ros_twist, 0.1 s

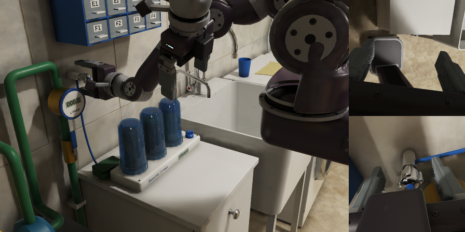R 743 41 344, 100 0 1, 1 7 -100, 74. L 299 151 444, 28 -33 -90, -14 -94 31, 94. Camera -50 692 655, 52 -75 -42, -83 -56 -3

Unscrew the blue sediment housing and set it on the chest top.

right_twist: {linear: {x: 0.003, y: -0.003, z: -0.003}, angular: {x: 0.00, y: 0.00, z: 0.00}}
right_gripper: {position: 0.091}
left_twist: {linear: {x: 0.005, y: 0.003, z: -0.002}, angular: {x: 0.00, y: 0.00, z: 0.00}}
left_gripper: {position: 0.094}
